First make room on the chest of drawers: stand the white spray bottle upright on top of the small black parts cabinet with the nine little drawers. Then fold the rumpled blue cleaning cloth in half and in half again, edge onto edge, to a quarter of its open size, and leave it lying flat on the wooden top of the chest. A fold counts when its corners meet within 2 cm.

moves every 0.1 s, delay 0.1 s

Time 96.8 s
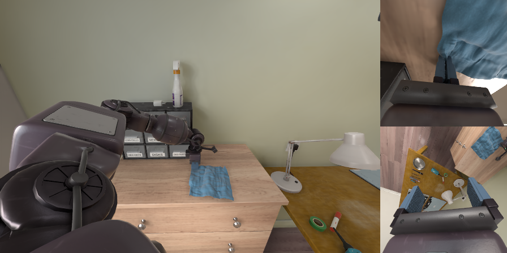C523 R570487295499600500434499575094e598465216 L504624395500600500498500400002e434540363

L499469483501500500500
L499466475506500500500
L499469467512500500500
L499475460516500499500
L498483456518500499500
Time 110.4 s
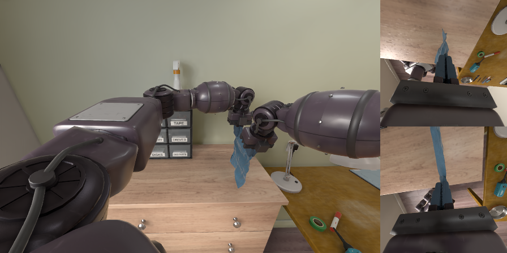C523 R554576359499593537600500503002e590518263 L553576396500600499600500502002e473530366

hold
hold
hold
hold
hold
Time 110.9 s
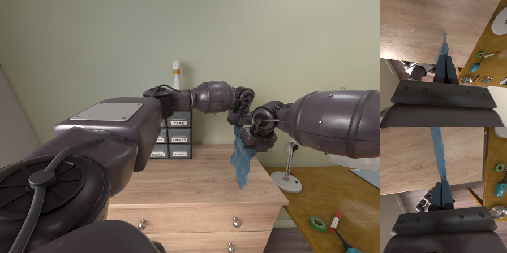C523 R554576359499593537600500503002e590518263 L553576396500600499600500502002e473530366

hold
hold
hold
hold
hold
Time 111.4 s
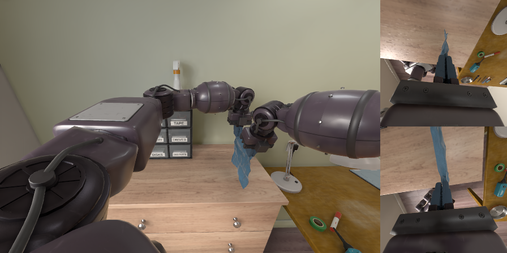C523 R554576359499593537600500503002e590518263 L553576396500600499600500502002e473530366

hold
hold
hold
hold
hold
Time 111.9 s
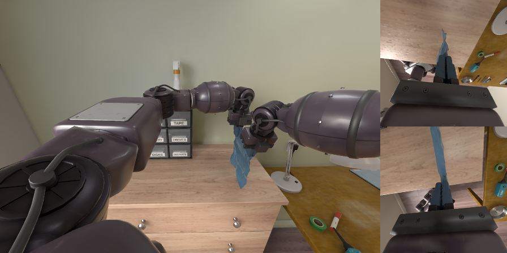C523 R554576359499593537600500503002e590518263 L553576396500600499600500502002e473530366

hold
hold
hold
hold
hold
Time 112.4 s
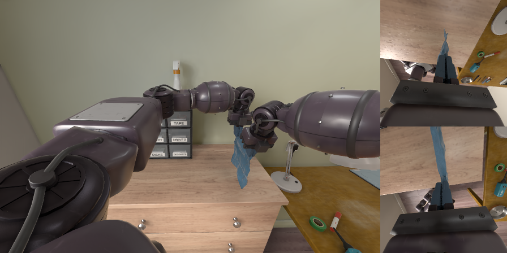C523 R554576359499593537600500503002e590518263 L553576396500600499600500502002e473530366

hold
hold
hold
R490505500 L490507500
R478512500501500500500 L478515500
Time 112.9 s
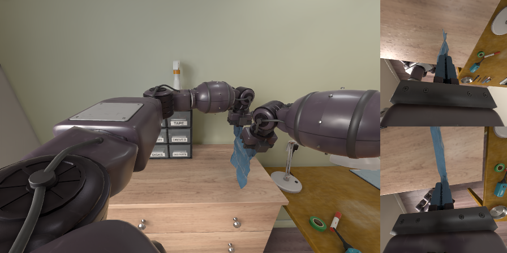C523 R554576359499593537600500503002e590518263 L553576396500600499600500502002e473530366

R467518500 L467522501501500500500
R463520501 L463524502
R464522501 L464525501
R466524501 L466524501
R469525501 L469524500
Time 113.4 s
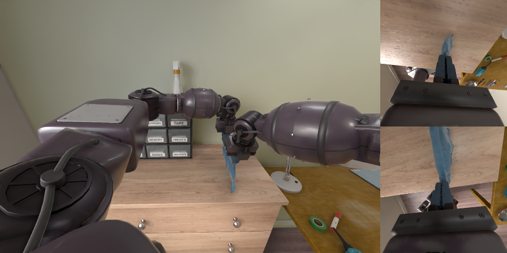C523 R539584359499593537600500503002e583521268 L538586396500600501600500503002e458532367

R472526500e485524509 L472524500e477501498
R474527499e489533507 L474525500
R476527499e489534506 L476524500
R479524500e488529505 L478522499
R482519500e489524504 L482517500
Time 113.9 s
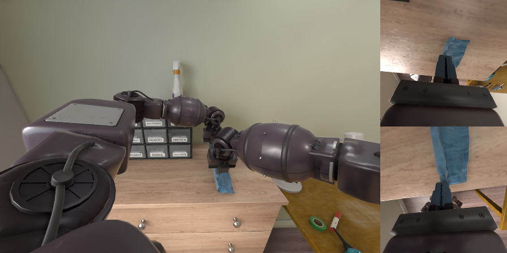C523 R525598358499593537600500503002e575534272 L524598396500600501600500503002e445534366

R490511500e493515503 L490510500
Re498506501
hold
hold
hold
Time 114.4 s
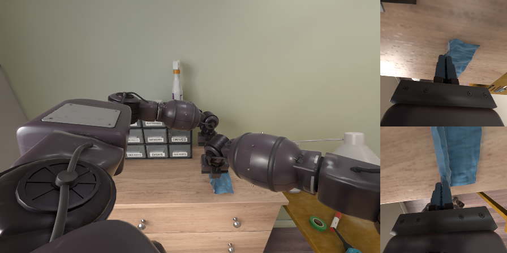C523 R520603358499593538600500503002e572540273 L519603396500600501600500503002e442534365

R502502500500501501500 L502502500499500502500
R505505500499501503500 L506505500499501504500
R510510500498501507500 L511509500500501507500
R514514500498502510500 L516512500500502510500
R517516500498502513500 L519515500500502513500
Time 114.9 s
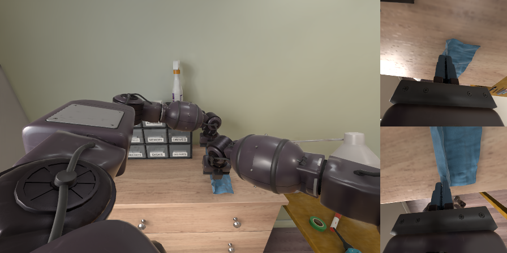C523 R522605358495593536600505502002e574543272 L521605396495600500600505502002e446536366

R518516500498502514500 L522516500500502515500
R519515500497501515500 L522516500501502515500
R518514500497501515500 L522513501501502515500
R518512500498501514500 L520512501501502514500
R516511500498501512500 L519510500501502512500
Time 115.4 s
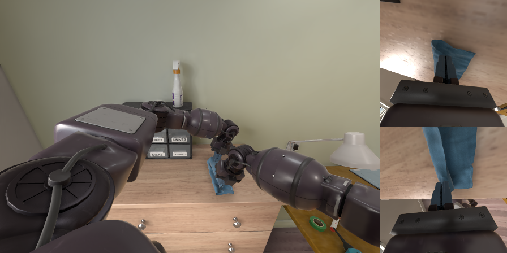C523 R531612358473591532596529498002e582554267 L532613396471596500596529498002e468543367

R514509500498501509500 L517509500501502509500
R511507500498501508500 L514508500501502507500
R509505500499501505500 L510506500501502505500
R506503500499500503500 L507504500500501504500
hold
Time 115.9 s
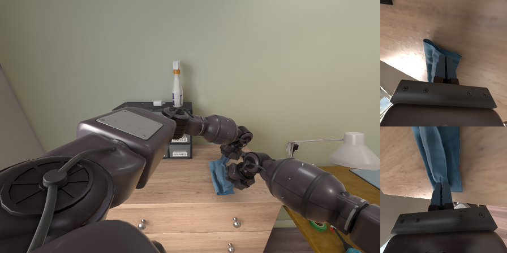C523 R538617359460586530590544495002e585562264 L540617396456590502590544495002e485548364

R500501500500500501500
hold
hold
hold
R500501500 L501501500
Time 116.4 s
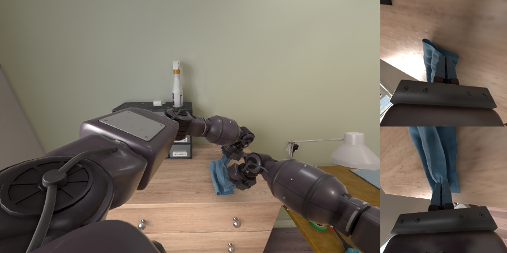C523 R539617359458586530589545495002e585563263 L540618396455589502589546495002e486548363

R502502500 L503502500500500501500
R505504501500500501500 L506505500
R508506501500500502500 L508507501501500502500
R508507501500500503500 L509508500
R508507500 L509507500501500502500
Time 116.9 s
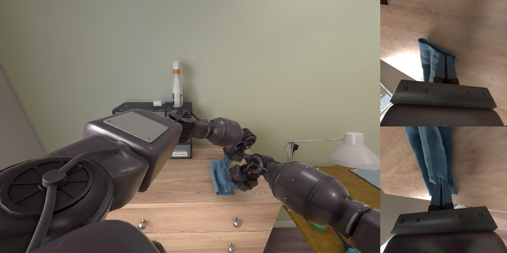C523 R541619359457585530588547495002e585564263 L543620396453588502588547496002e490550362

R506505500500500501500 L507505500
R504503501500500501516 L504503501500500501516
R502501501
hold
L500500500
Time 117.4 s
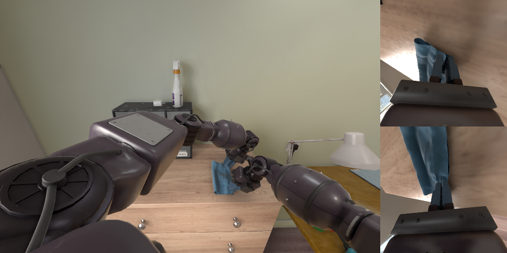C523 R543621359455584530587548495002e585566262 L545622396451587502587549496017e495552360

hold
hold
L500500500
R502496499 L502497500
R504492497 L504493499
R508485493 L506485498
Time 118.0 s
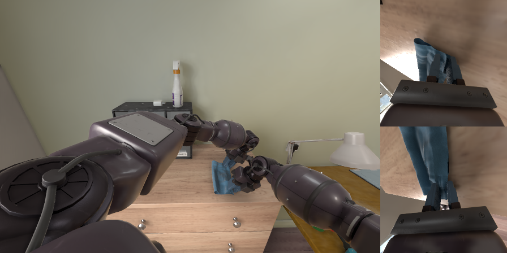C523 R543620359455584530587548495018e586566262 L546621396451587502587549496018e495552360

R511480489500500499500 L505480496500500499532
R515475485500500495500 L501482495500500494500
R517473480501500491500 L496487492500500488500
R519469474502501487500 L491492490499499484500
R522466469502501484500 L489493489498499482500
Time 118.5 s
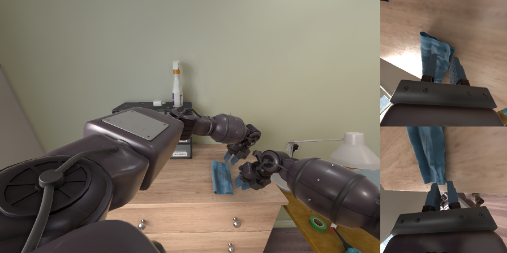C523 R549610353461587531590543495018e597558257 L547614394459591503591541496037e489547363

R524464467502501483500 L488494488498499481500
R524464467502501483500 L488494488498499481500
R522465468502501483500 L487496488498499481500
R521468470502501484500 L488498485499499483500
R516475478502501488500 L483502478499499489500
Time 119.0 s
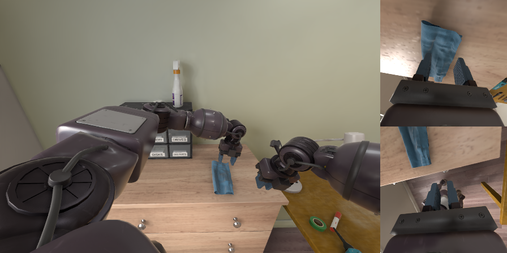C523 R561592337487593536599516495018e612537246 L541610388490600501599510497050e465543367

R511484486501500492500 L480506471
R505493494 L483508475
R502498498 L490506483
L496504492500500500500
hold
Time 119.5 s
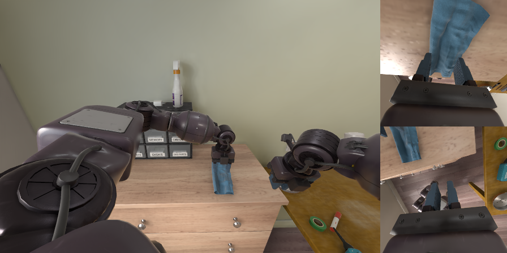C523 R566585330499593537600503494018e616528242 L534612377500600500600500498050e452542367

hold
hold
L501504500500501500500e502498500
L502509500500502500500
L503515500499503500500
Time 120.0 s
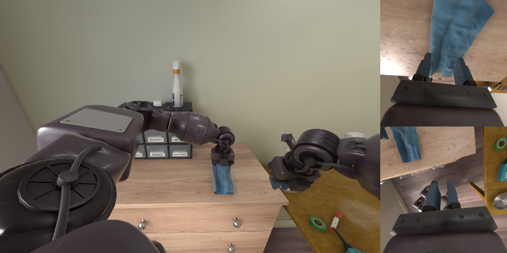C523 R566585330499593537600503494018e616529242 L534614376500600500600500497050e452542367

L503519500499503500500
L502520501
L500519500500501500500
L500514499
L500509500
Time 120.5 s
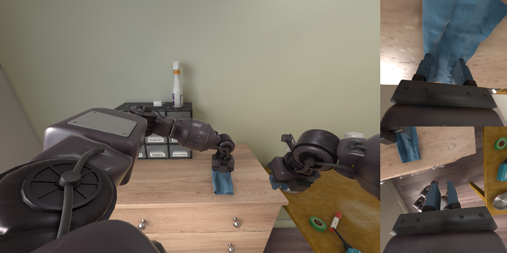C523 R566585330499593537600503494018e616529242 L534623376500600499600500493050e455547367

hold
hold
L500496500
L500491500500500500490
L501482502500501500490
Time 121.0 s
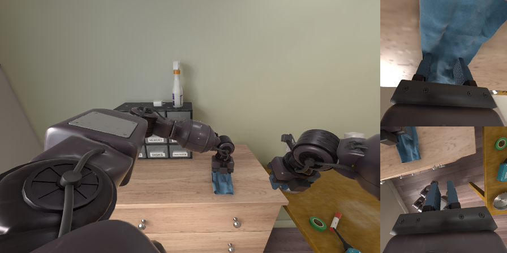C523 R566585330499593537600503494018e616529242 L534624376500600500600500493050e455548366

L502477505500502500490
L502481507500509500480
L502490506500515500500
L503497506500519500500
L504498507500520500500
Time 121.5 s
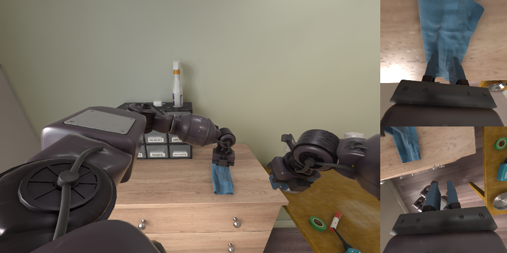C523 R566585330499593537600503494018e616529242 L535616379500600500598500479028e454544367

L504498508500520500500
L504498509500520500500
L504498510500520500500
L504498510500519500500
L504498509500519500500
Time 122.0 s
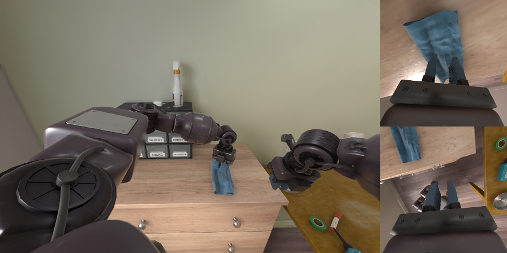C523 R566585330499593537600503494018e616529242 L537615383500600499584500446028e457544367

L504499509500520500500
L504499509500520500500
L504499510501519500500
L504499509501519500500
L504499509500520500500
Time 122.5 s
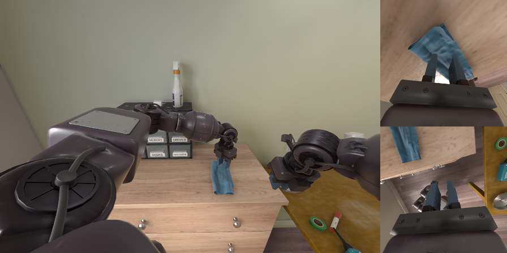C523 R566585330499593537600503494018e616529242 L539614388500600500561500421028e459545367

L504498509500520500500
L504498510500519500500
L504498509500519500500
L504498509500520500500
L504498509500520500500
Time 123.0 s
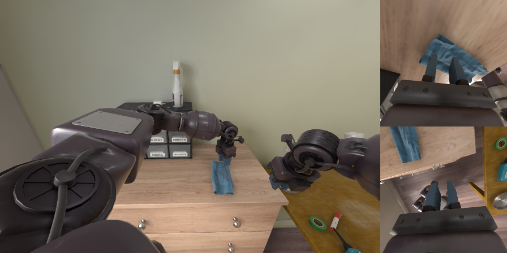C523 R566585330499593537600503494018e616529242 L541614393500600500530500405028e462545367

L504499510500519500500
L504499509500519500500
L504499508500518500500
L503499507501513500500
L502499504501508500500
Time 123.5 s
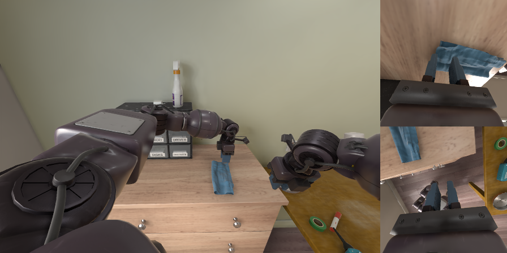C523 R566585330499593537600503494018e616529242 L543613397500600499497499400028e465546367

L501500502500504500500
hold
hold
hold
L499503501
L499507502
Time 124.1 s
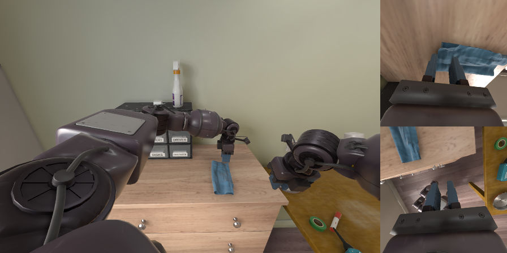C523 R566585330499593537600503494018e616529242 L544613398500600500492500400028e466546367

L498514503500501500500
L498518504
L498520503
L500517502
L500513500
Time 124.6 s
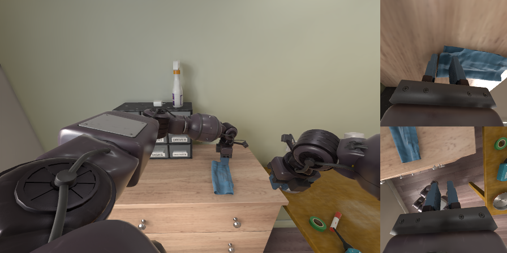C523 R566585330499593537600503494018e616529242 L543620400500600500491500400028e467549366

L500508500
hold
hold
hold
L500501500
L500504500
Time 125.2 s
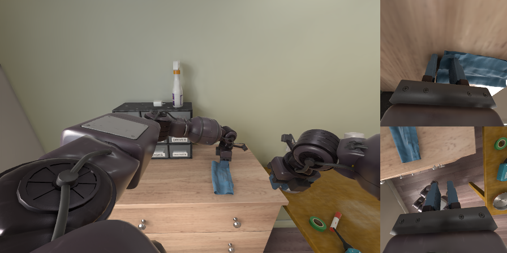C523 R566585330499593537600503494018e616529242 L543624400500600500491500400028e468552366

L500506500
L500506500
L500506500
L500500500
hold
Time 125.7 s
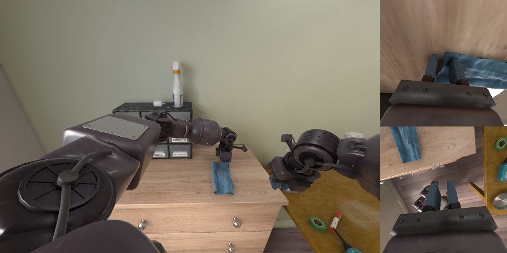C523 R566585330499593537600503494018e616529242 L543625400500600500491500400028e469552366

hold
hold
hold
hold
L500501500
L500502500500501500472
